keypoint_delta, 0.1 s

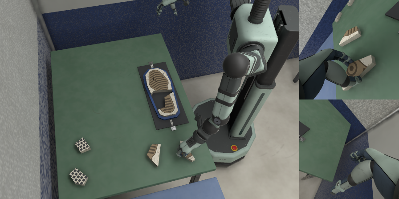R 104 967 1284, 1 100 0, -100 1 7, 81, tips 13 -10 103, 18 89 104, 3 90 105, -11 90 102. L 168 1155 531, 1 100 0, 89 -1 46, 37, tips 13 -13 104, 20 -62 106, 5 -63 105, -8 -34 54. Base. Camera 1178, 0 81 58, 100 0 0

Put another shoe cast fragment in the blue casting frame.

R500500500 L500499500486500494513500507t500488499i499504498m500505499r500500499 B500500500
